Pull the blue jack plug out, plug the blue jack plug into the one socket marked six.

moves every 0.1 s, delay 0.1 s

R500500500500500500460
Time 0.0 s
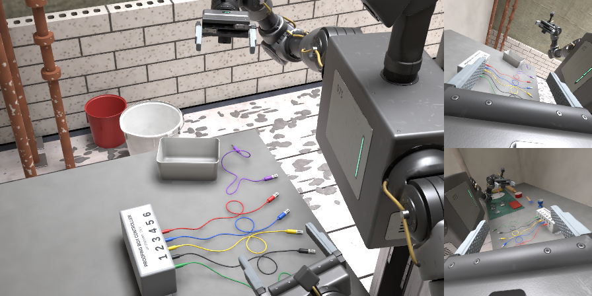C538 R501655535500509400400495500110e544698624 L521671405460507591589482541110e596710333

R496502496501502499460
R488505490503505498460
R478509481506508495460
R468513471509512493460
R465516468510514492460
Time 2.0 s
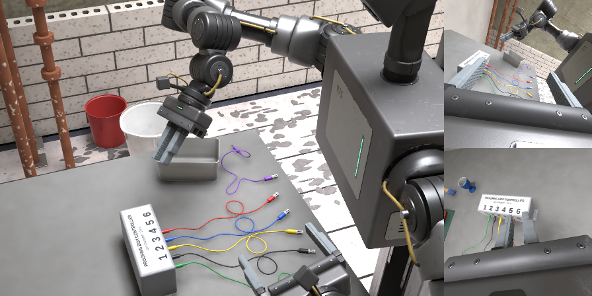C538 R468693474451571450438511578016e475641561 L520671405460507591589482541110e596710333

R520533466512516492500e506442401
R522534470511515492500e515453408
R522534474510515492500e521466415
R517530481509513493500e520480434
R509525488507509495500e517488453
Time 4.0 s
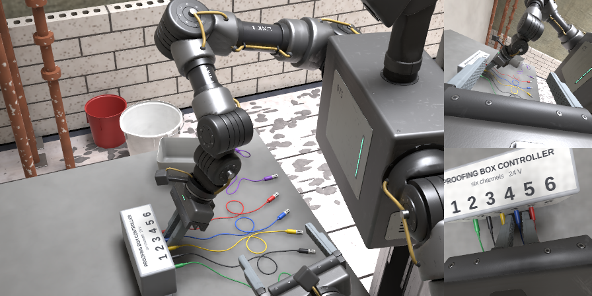C538 R471726456453587483465500594016e480631511 L520671405460507591589482541110e596710333

R500500500
hold
hold
R500500500500500500484
hold
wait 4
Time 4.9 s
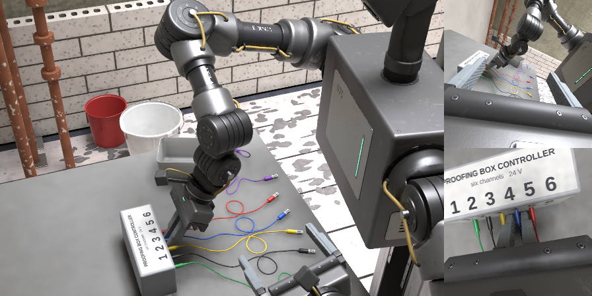C538 R471726456453587483465500594007e480632511 L521671405460507591589482541110e596710333

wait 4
R504500502
R507500503
R509500503
R510500504
R512500504
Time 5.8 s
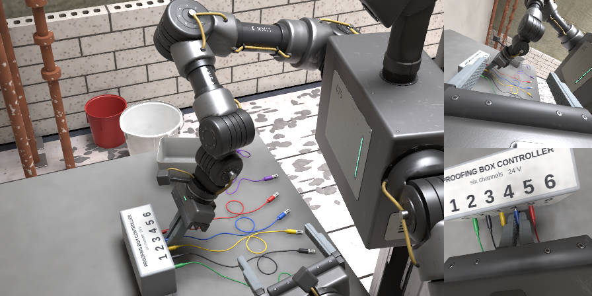C538 R472726456452586483466500594006e480631510 L520671404460507591589481541110e596710333

R511500504
R509500504
R508499504
R507494504
R504488505
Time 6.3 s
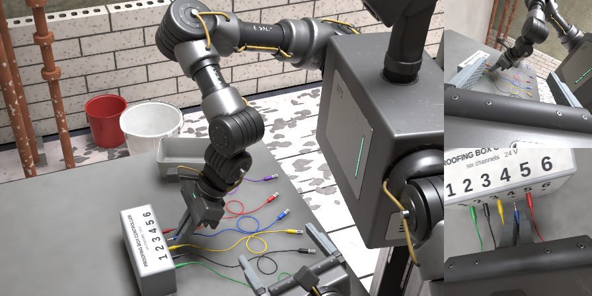C538 R477726458453587483465500594006e481630509 L520671405460507591589482541110e596710333

R499487508
R495489512
R492494518e497491520
R491498522
R492505521
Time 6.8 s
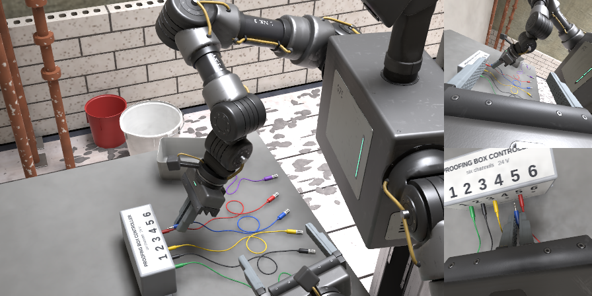C538 R476721462453587483465500594006e481626514 L521671405460507591589482541110e596710333

R494509516
R494513510
R494512504
R494508500
R495503499
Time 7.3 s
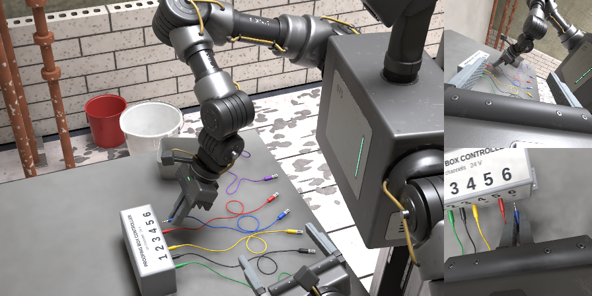C538 R473726469453587483465500594006e478629521 L520671405460507591589482541110e596710333

hold
hold
hold
R499499500
R497499499500500501500
R495500498
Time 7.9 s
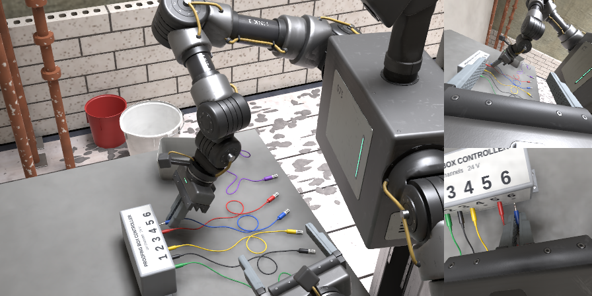C538 R471726469453587483465500594006e477630522 L521671405460507591589482541110e596710333

R495500498499499501500
R494500498
R494500499
R495500498
hold
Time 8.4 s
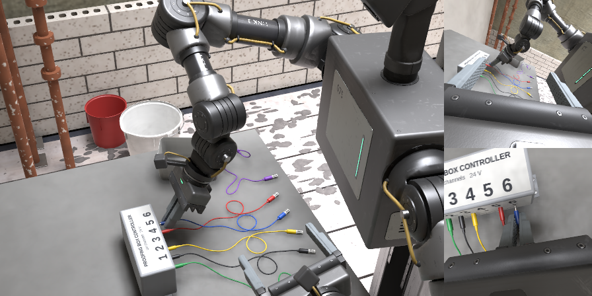C538 R469726468453586482464500593006e477632524 L521671405460507591589482541110e596710333

R497500499500501501500
hold
hold
R496499499
R494499498
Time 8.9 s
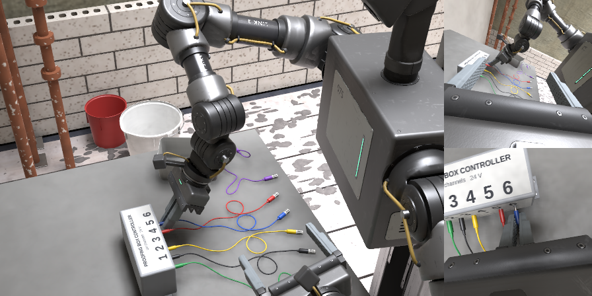C538 R469727468452586482465500594006e477632523 L521671405460507591589482541110e596710333

R492499497
R489500496
R488500496
R488500496
R490500497
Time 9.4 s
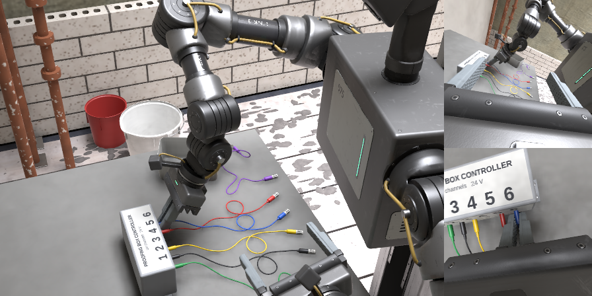C538 R467726467453586482465500594006e476632524 L521671405460507591589482541110e596710333

hold
hold
R494500498
R498500499
R501500500
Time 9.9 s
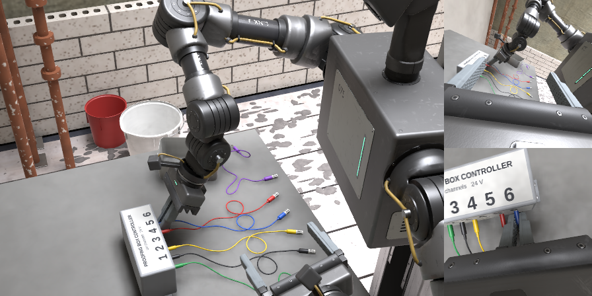C538 R467726467453587482465500594006e476632524 L521671405460507591589482541110e596710333

R503500501
hold
R503499501
hold
hold
R502499501500500500510
